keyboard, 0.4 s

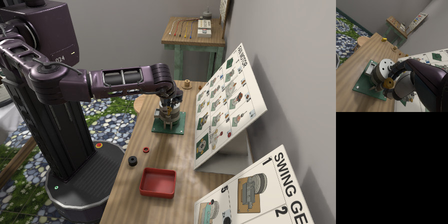R 3 467 596, 0 100 0, 37 0 93, 30, tips 12 18 104, 20 60 106, 5 60 105, -8 34 55, -18 33 50. Base. Camera 578, 0 63 78, 100 0 0

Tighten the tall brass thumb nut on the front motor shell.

> f1 e2 x11 thumb 0 5 0 index 0 -6 0 middle 0 -5 0
